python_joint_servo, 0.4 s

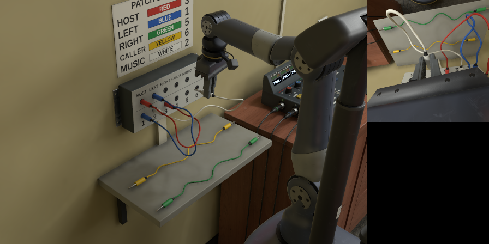R joints 3 13 75 1 87 -15, 470 -16 255, 8 2 -100, -21 98 0, 13. Torso joints 402. Camera -412 912 953, 62 -58 -53, -68 -73 0
arm.servo_j([0.050, 0.233, 1.308, 0.020, 1.519, -0.259])
arm.gripper.move(0.013)
torso.move(0.402)

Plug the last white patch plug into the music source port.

arm.servo_j([0.111, 0.412, 1.113, 0.014, 1.522, -0.181])
arm.gripper.move(0.000)
